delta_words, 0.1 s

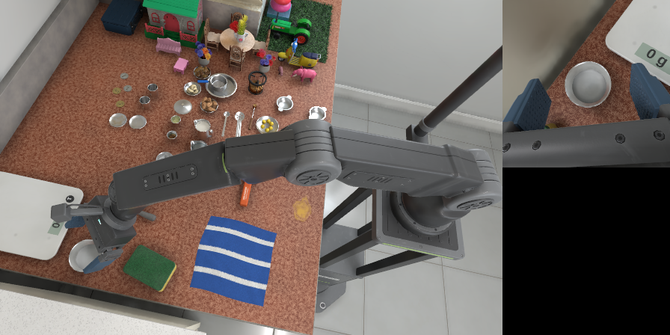R -261 660 134, -67 61 -43, -54 0 84, 92. Camera 741, 10 89 44, 99 -11 0

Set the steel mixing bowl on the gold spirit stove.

R left 6 down 18 near 5
